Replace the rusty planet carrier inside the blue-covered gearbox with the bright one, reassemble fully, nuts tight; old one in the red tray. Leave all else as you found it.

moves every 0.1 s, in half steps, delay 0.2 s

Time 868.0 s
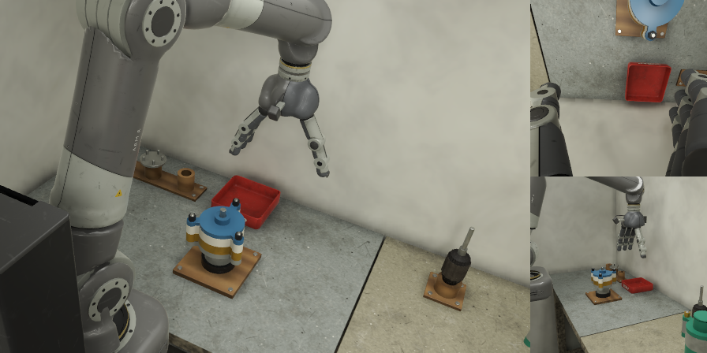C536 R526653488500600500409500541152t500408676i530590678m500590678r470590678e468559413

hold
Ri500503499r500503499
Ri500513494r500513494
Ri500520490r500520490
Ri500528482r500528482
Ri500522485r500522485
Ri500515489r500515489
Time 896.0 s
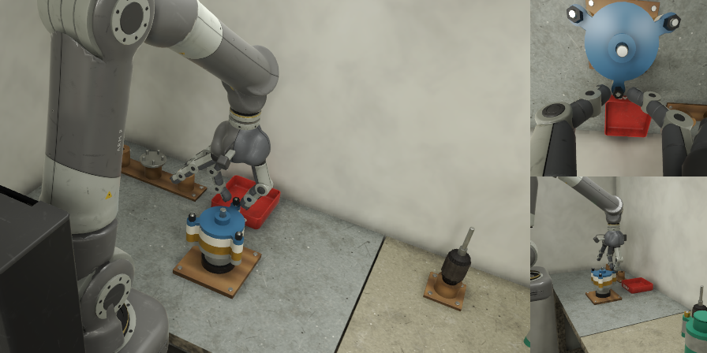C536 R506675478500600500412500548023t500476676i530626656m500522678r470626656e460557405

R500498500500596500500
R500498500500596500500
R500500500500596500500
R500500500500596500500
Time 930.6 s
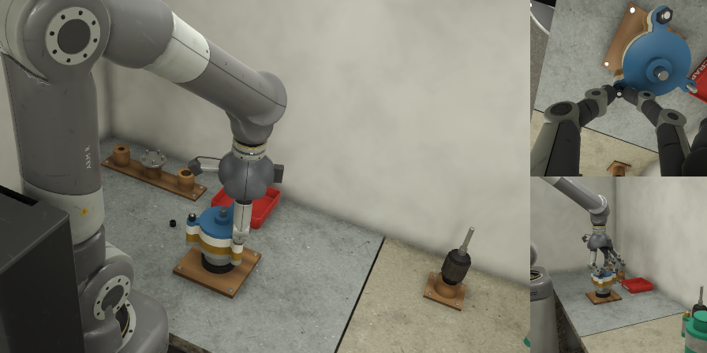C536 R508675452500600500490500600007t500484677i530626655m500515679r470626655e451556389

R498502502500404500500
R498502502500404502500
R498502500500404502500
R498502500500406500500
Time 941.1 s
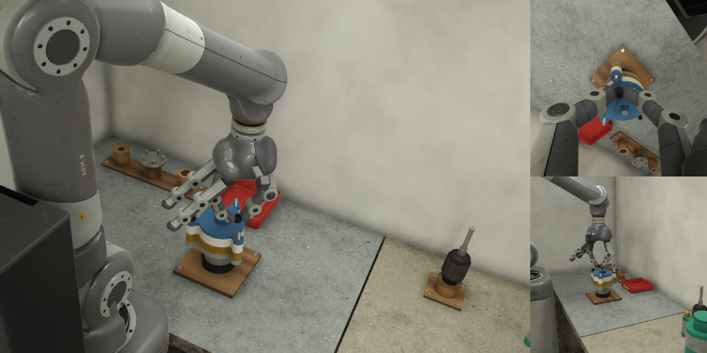C536 R506664453500600501404500470009t500484676i530626655m500516679r470626655e450556383

R403522564
R397532566
R397538564
R401542562
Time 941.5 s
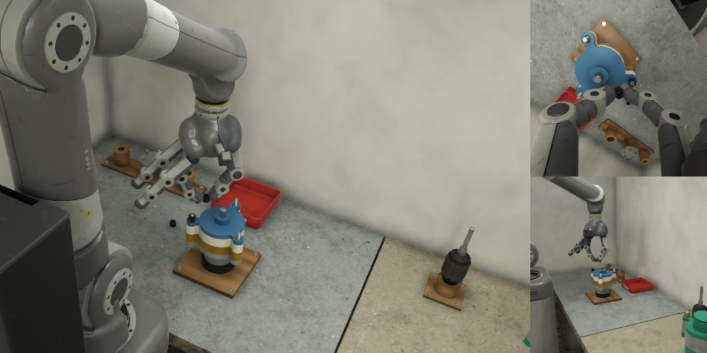C536 R488664465500600499404500471009t500484676i530626655m500516679r470626655e449556383

R419556554
R441572539
R467580522
R487582508
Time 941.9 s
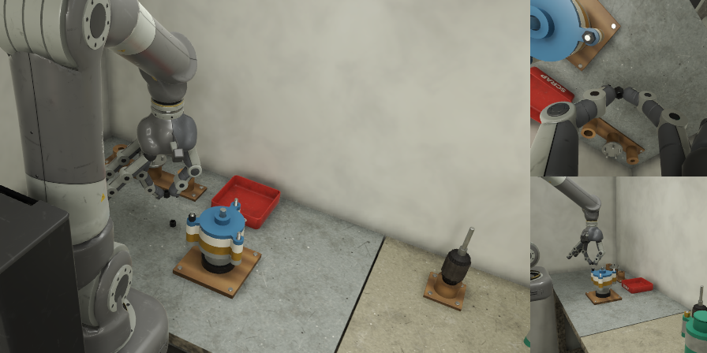C536 R469675477501600499404500471009t500484676i530626655m500516679r470626655e451555393

R496582501
R500578500
R502572500
R502566498
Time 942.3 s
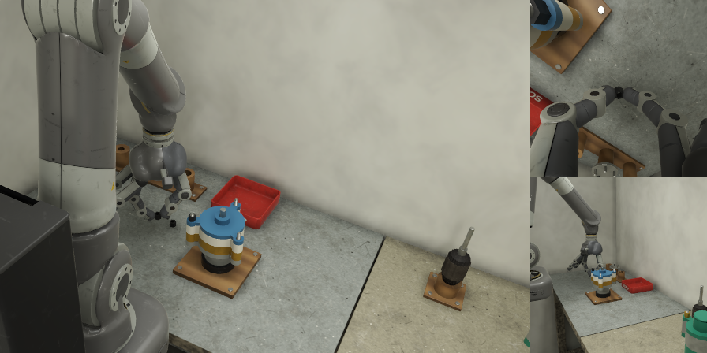C536 R465693479500600499404500471009t500484676i530626655m500516679r470626655e454557407

R500550498
R500528500
R500512498
hold
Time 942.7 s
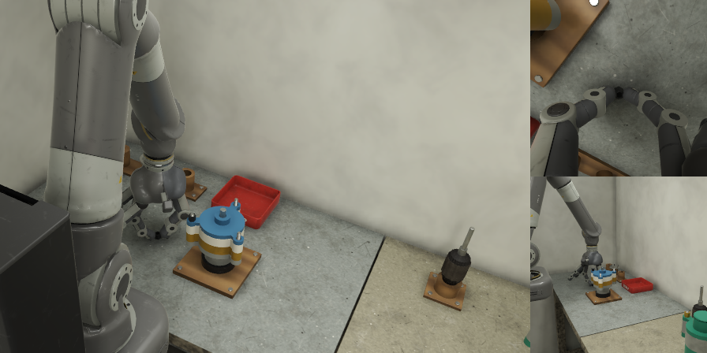C536 R465706479500600499404500471009t500484676i530626655m500516679r470626655e457559418

Rt500499500m500499499
Rt500499501m500498499
Rm500497499
Rm500498499
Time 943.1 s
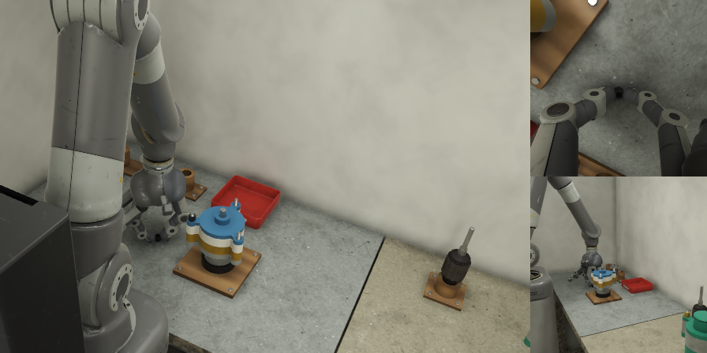C536 R465707479500600500404500470010t500483676i530626655m500516679r470626655e458559419

Rt500501499m500500501
Rt500499499m500502500
Rt500497499m500503500
Rt500496500m500504500
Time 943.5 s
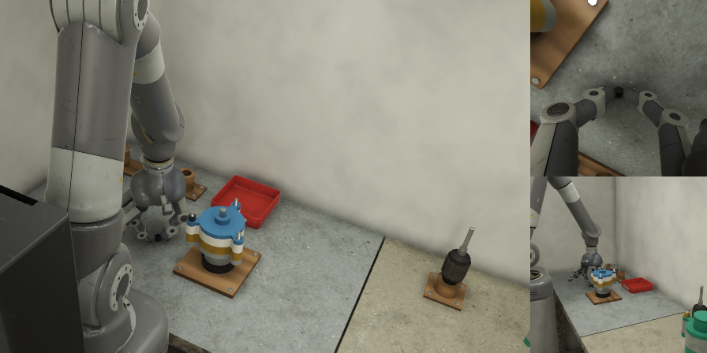C536 R465707479500600500404500470011t500482676i530626655m500517679r470626655e457559419

Rt500494500i500499501m500506500r500499501
R500496500
R500490500m500504499
R500484500i500499501m500501499r500499501
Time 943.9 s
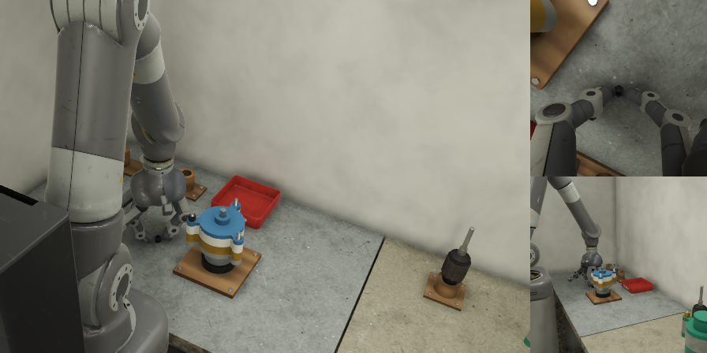C536 R465707479500600500404500470019t500478676i530626656m500521679r470626656e458559419

R500484500
R502490500
R502496500
R500498500
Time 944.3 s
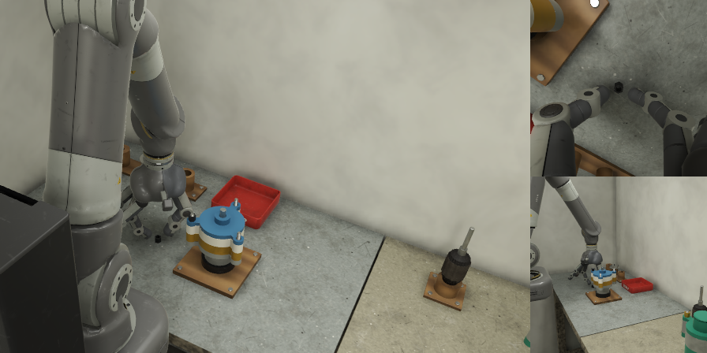C536 R465704479500600500404500470024t500476676i530625657m500523678r470625657e457559417

hold
hold
R500490500
R500474500
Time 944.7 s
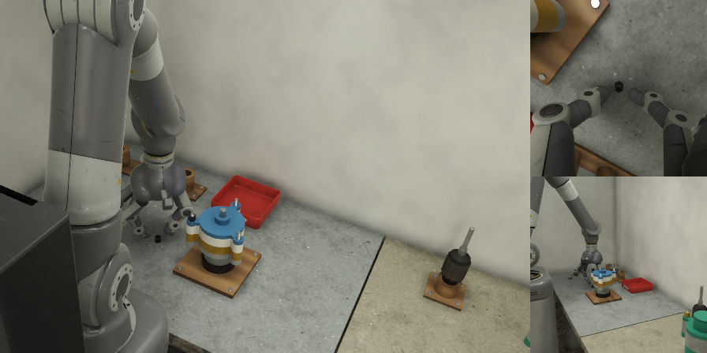C536 R465703479500600500404500470024t500476676i530625657m500523678r470625657e457559416

R502454500500504500500
R502438498500512500500
R504428497500538500500
R509428491500572500500
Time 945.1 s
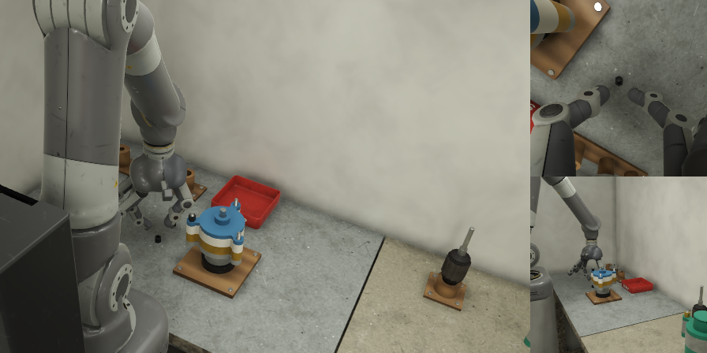C536 R466696479500600500404500473024t500476676i530625657m500523678r470625657e456557411

R513440490498594500500
R516454488498602500500
R516466488498606500500
R514476488500604500500
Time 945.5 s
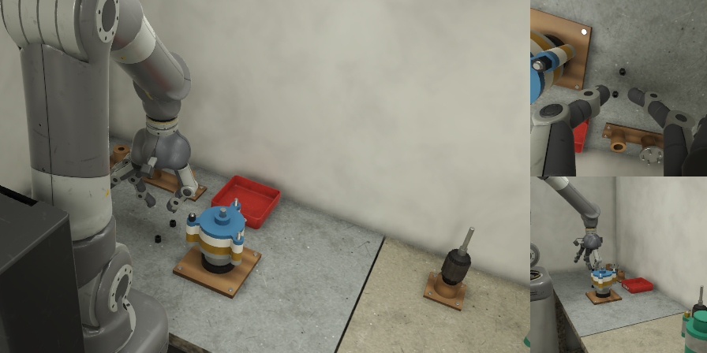C536 R468681477500600500404500529024t500476676i530625657m500523678r470625657e453556398

R514480488500602500500
R514480488498602500500
R514480488498604500500
R514480488500604500500
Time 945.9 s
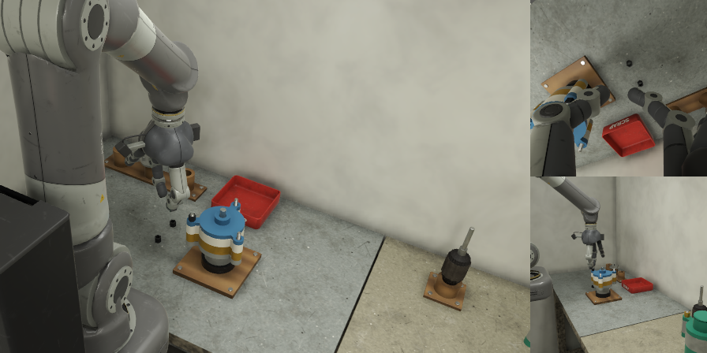C536 R471676474500600500455500589024t500476676i530625657m500523678r470625657e451555393

R513478490500602500500
R514478488500604500500
R516480488500608500500
R516478488500608500500
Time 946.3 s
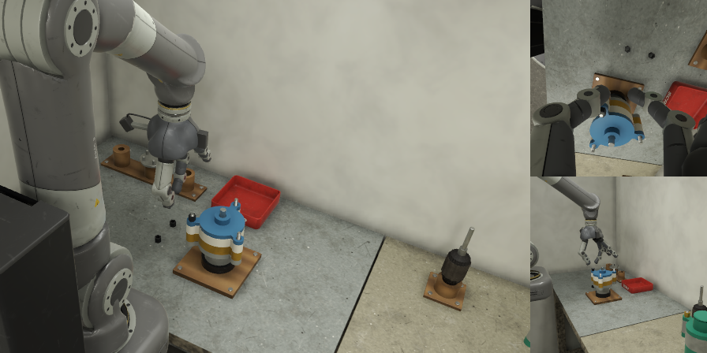C536 R474671472500600500532500595024t500476676i530625657m500523678r470625657e449556389

R516478488500608500500
R514480488498608500500
R514478488498608500500
R514478488500608500500
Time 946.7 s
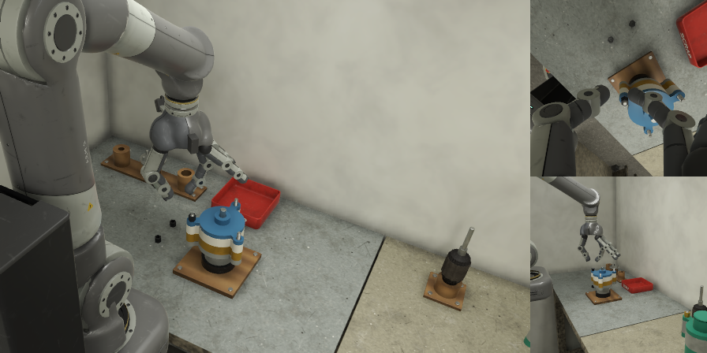C536 R477666469500600500592500539024t500476676i530625657m500523678r470625657e446556385

R516480486500608500500
R516480488500606500500
R514484488498606500500
R514492488498608500500e477504503
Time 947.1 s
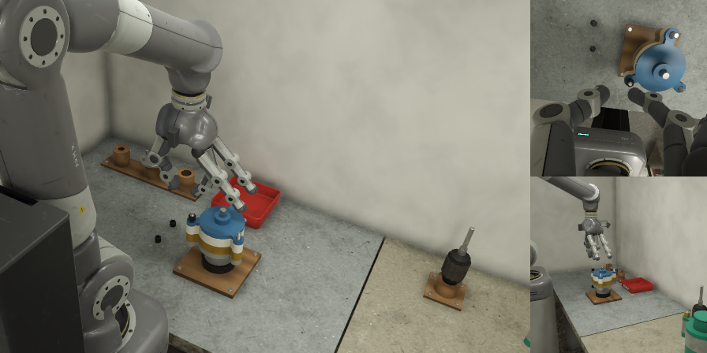C536 R481662466500600500591500458024t500476676i530625657m500523678r470625657e442556383

R514508488500604500500
R513530490500590500500
R509546493500566500500
R504554497500536500500
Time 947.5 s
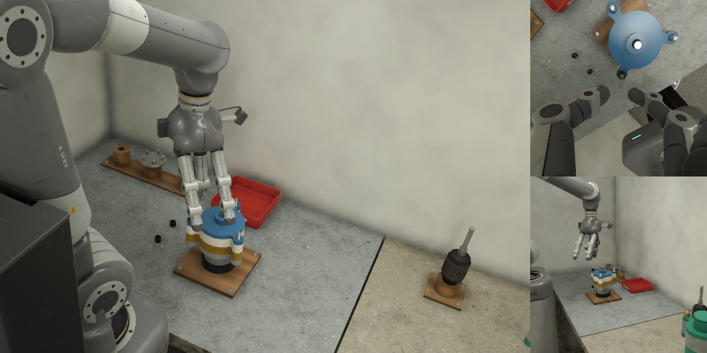C536 R484663463499600500526500404024t500476676i530625657m500523678r470625657e438557384

R500548498
R500540498
R500526500500500498500
R500512500
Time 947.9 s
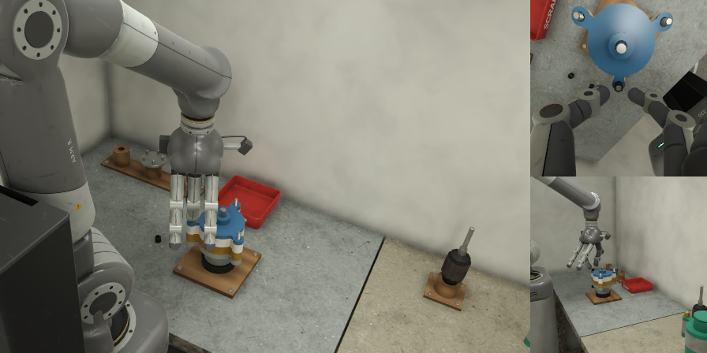C536 R485672462499600500510500401024t500476676i530625657m500523678r470625657e441556387

hold
hold
Rt500508500i500501499m500492500r500501499
Rt500510500m500490500
Rt500509500
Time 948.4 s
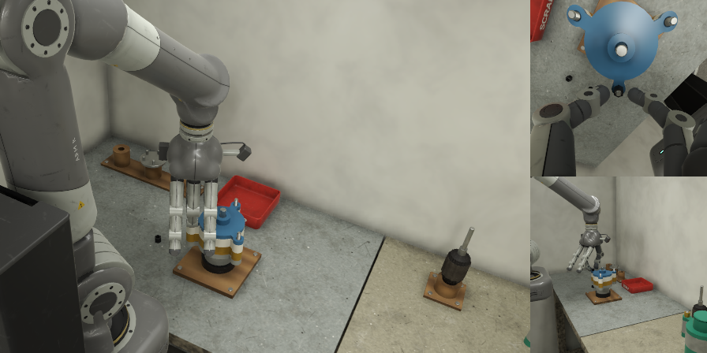C536 R485675462500600500510500401024t500476676i530625657m500523678r470625657e442556388

Ri500501499r500501499
Rt500504500m500495500
Rt500505499m500493499
Rt500507499m500490499
Rt500508498m500488497
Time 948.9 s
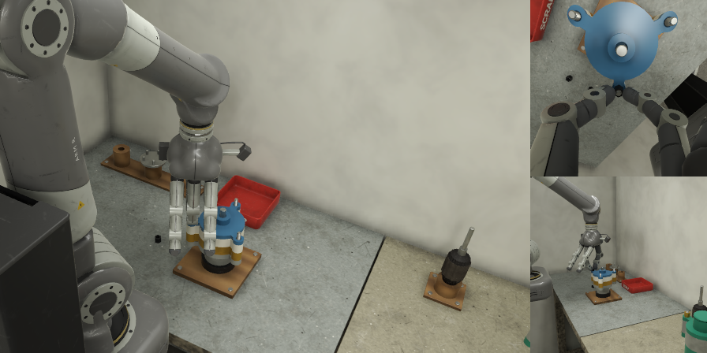C536 R485675462500600500510500401008t500484676i530626655m500515679r470626655e442556388

Rt500509498m500487496
Rt500510496m500485493
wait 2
R500502500500480500500
R500502500500456500500
R500502500500432500500
R500502500500416500500
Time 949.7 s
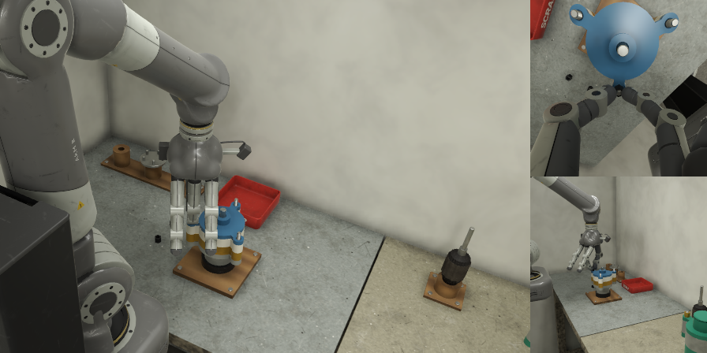C536 R485675462500600500516500401006t500485677i530626655m500514679r470626655e442556388

R500502500500406500500
R500502500500402500500
R502502500500402500500
R502502500500402500500
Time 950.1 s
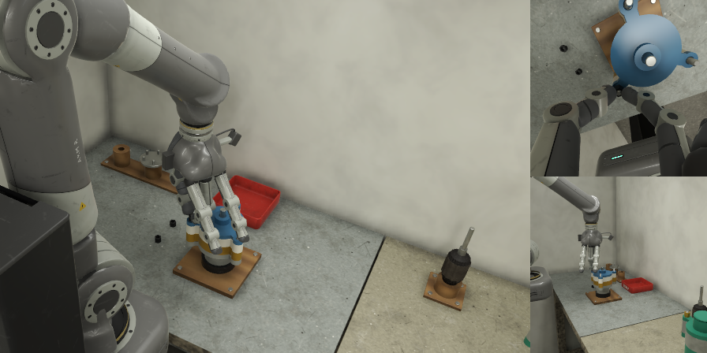C536 R485675462500600500569500428006t500485677i530626655m500514679r470626655e443556387

R500502500500402500500t500501499m500498499
R500502500500402500500t500501498m500497498
R500502500500402500500m500495497
R500502500500404500500t500504497m500492496
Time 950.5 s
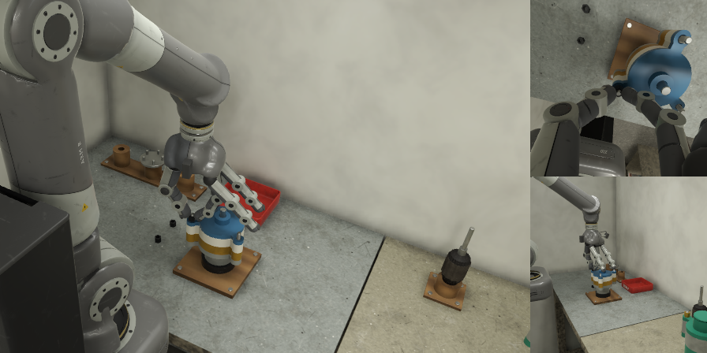C536 R485675462500600500600500494006t500484677i530626655m500514679r470626655e445556387

R500502500500404500500t500505497m500490495
R500500500500404500500t500507497m500489495
R500500500500404500500
R500500500500404500500
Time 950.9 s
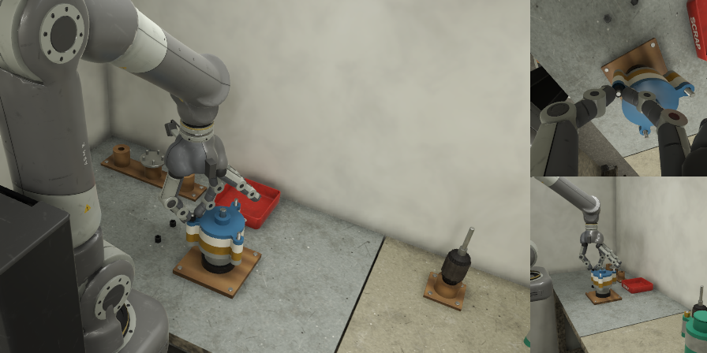C536 R485675462500600500571500570007t500484675i530626655m500514678r470626655e447556386

R500500500500402500500
R500500500500404500500
R500500500500404500500
R500500500500402500500
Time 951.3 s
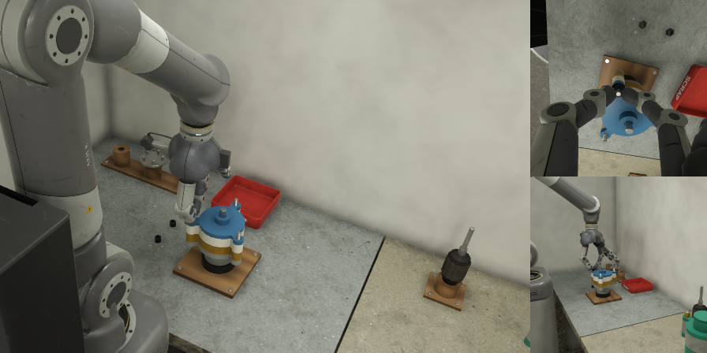C536 R485675462500600500514500599007t500484675i530626655m500514678r470626655e448556386

R500500500500404500500
R500500500500404500500
R500500500500404500500
R500500500500404500500
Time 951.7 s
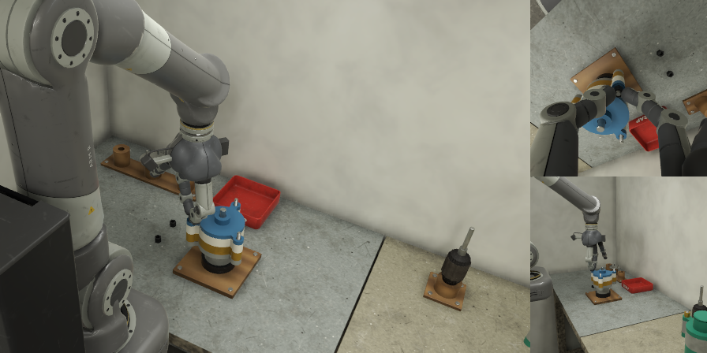C536 R485675463500600500436500577007t500484675i530626655m500514678r470626655e450556385

R500500500500404500500
R500500500500402500500
R500500500500406500500
R500500500500418500500
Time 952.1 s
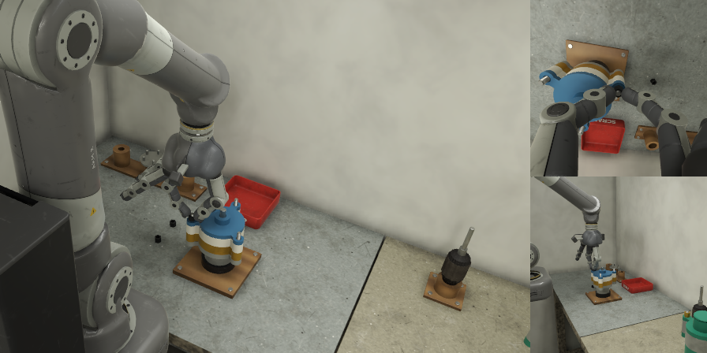C536 R485675462500600500402500522007t500484675i530626655m500514678r470626655e451556384

R500500500500436500500
R500502500500464500500
hold
Rt500502501m500498501
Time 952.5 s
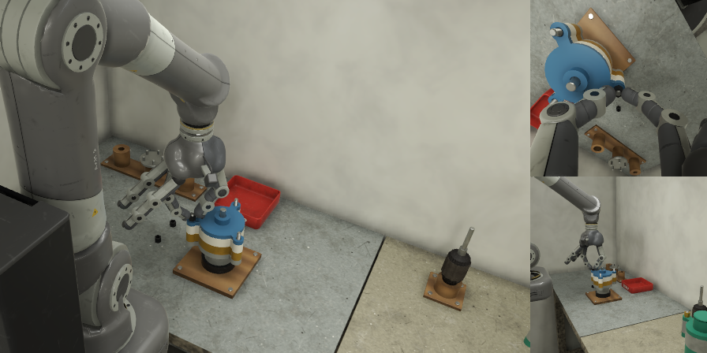C536 R485675462500600500408500461007t500484675i530626655m500514677r470626655e452556384

Rt500503501m500497501
Rt500503501
Rt500501499m500498499
R500502500500508500500t500499498m500500498
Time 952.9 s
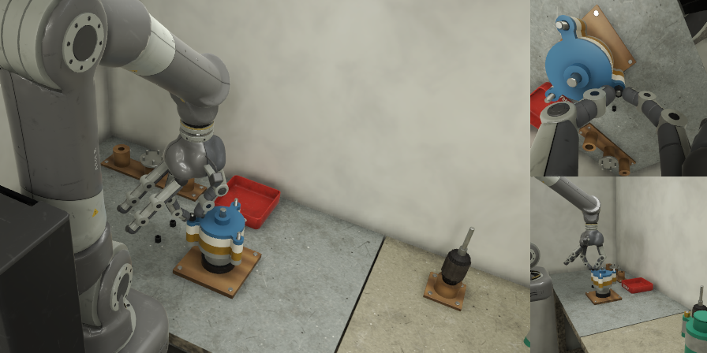C536 R485675462500600500410500456008t500484676i530626655m500515679r470626655e452556384

R500502500500544500500t500498498m500501498
R500502500500582500500t500496499m500503499
R500502500500596500500t500495500m500504500
R500500500500598500500t500493501i500499501m500506500r500499501
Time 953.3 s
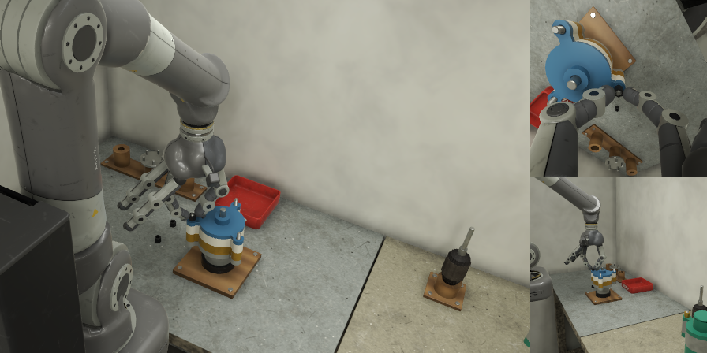C536 R485675462500600500405500469010t500483675i530626655m500516678r470626655e451556384

R500500500500598500500
R500500500500598500500m500503500
R500500500500596500500i500499501r500499501
R500498500500596500500
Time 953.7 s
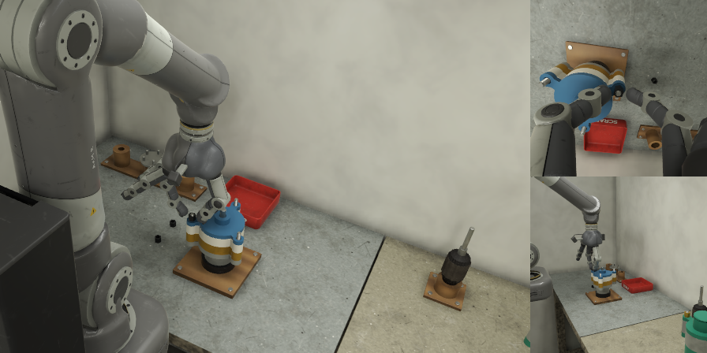C536 R485675463500600500409500542021t500477676i530626656m500521678r470626656e450556384

R500500498500596502500
R500500500500598502500
R500500500500598500500
R500500500500596500500
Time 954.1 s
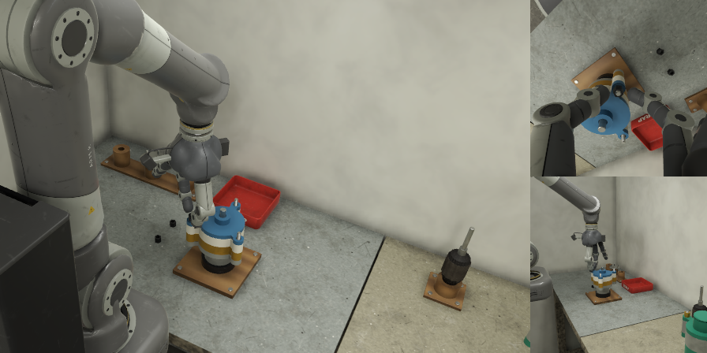C536 R485675462500600500462500593023t500475676i530625657m500522678r470625657e449556385

R500500500500596500500
R500500500500596500500
R500500500500596500500
R500500500500596500500
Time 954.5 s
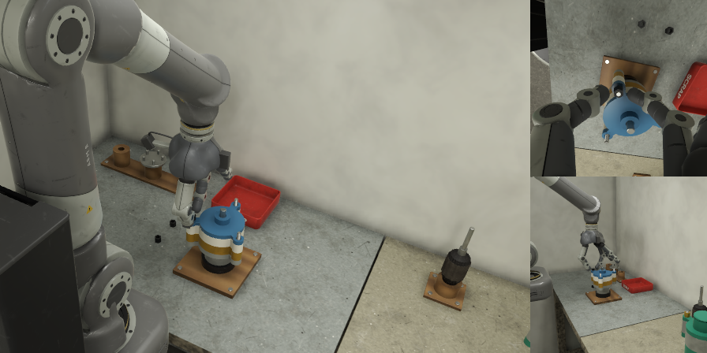C536 R485675462500600500535500594024t500475676i530625657m500522678r470625657e448556386

R500500500500596500500
R500500500500596500500
R500500500500596500500
R500500500500596500500
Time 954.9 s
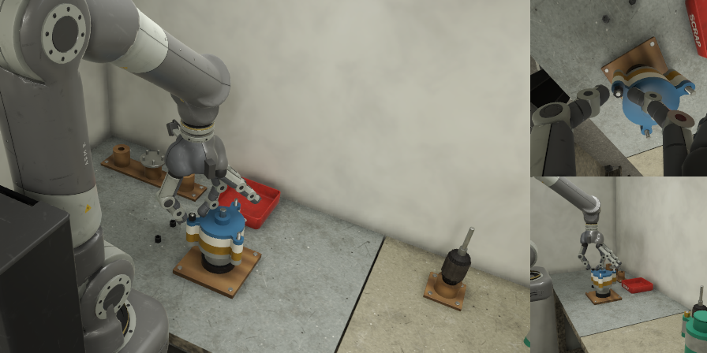C536 R485675463500600500589500545024t500475676i530625657m500522678r470625657e446556386

R500500500500596500500
R500500500500596500500
R500500500500596500500
R500500500500596500500
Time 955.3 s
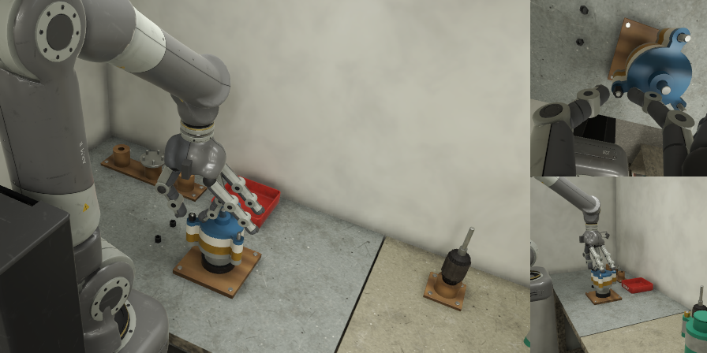C536 R485675462500600500596500473024t500475676i530625657m500522678r470625657e445556387

R500498500498596500500
R500498500498596500500
R500500500500596500500
R500500500500594500500e485500506
